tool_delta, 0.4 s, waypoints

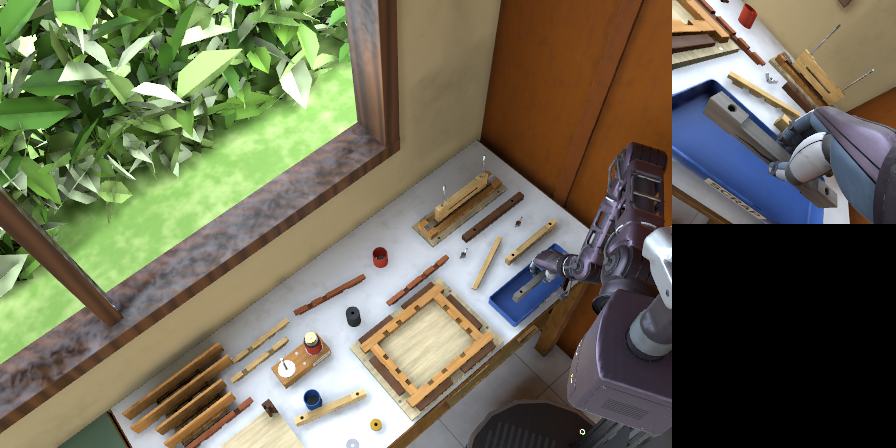R 391 1513 747, 1 100 4, -63 -2 78, 11, tips 13 27 105, 20 50 105, 6 50 106, -8 35 48, -18 34 44. Base. Camera 2397, -9 85 53, 99 10 0

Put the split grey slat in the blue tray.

R504504539501499499489t502516495i499493498m499491497r500500500l500500500 B500500500
